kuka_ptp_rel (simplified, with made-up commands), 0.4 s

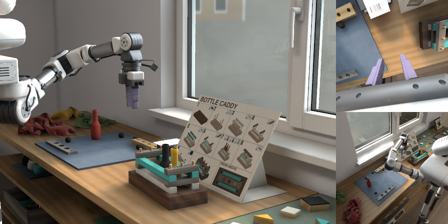R joints -42 108 68 111 65 102 -69, 634 -128 240, 0 -1 -100, -11 -99 1, 38. Torso joints 587. Base. Camera -251 -1673 538, 55 82 -18, 83 -56 0

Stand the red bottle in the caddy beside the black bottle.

PTP_REL {A1 -13.02, A2 -0.79, A3 -0.27, A4 0.48, A5 0.48, A6 0.45, A7 12.62}
SET_torso({t1 1.2})
